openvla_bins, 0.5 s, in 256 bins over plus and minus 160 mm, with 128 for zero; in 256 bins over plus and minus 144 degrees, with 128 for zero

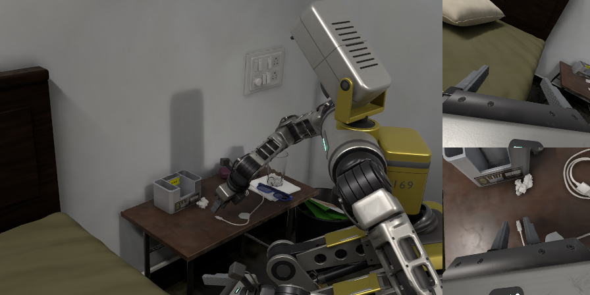R -8 193 1700, -43 63 65, 65 -28 70, 30. L -53 300 1044, -85 9 52, 45 -40 80, 110. Camera 894, 4 -92 -39

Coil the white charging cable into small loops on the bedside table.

129 148 137 128 128 128 61 128 128 128 128 128 128 255
